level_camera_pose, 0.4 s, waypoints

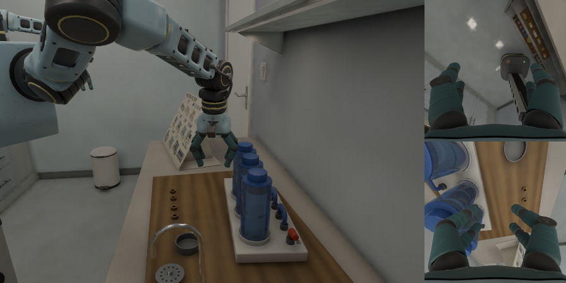R 4 267 662, 0 99 14, -100 -1 7, 52, tips 19 -34 131, 19 34 131, -19 34 131, -19 -34 131. L -594 145 1217, 0 100 0, 84 0 -54, 112, tips 19 66 131, 19 -66 131, -19 -66 131, -19 66 131. Base. Camera 470, 0 32 95, 100 0 0
R501567416500599514400499507052t500500500i500500500m500500500r500500500 L351536554500600500584500446112t500500500i500500500m500500500r500500500 B500500500

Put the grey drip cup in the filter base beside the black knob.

R484601389496598517402500479061t500496500i500504500m500505500r500495500
